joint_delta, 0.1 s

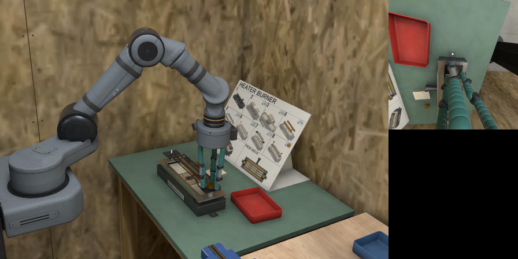R joints -31 50 34 98 -15 55 8, 560 -46 105, 0 0 -100, -67 -74 0, 34. Torso joints 796. Base. Camera -110 -1090 826, 46 79 -40, 87 -49 3

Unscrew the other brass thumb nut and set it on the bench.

R471536511479496512789500
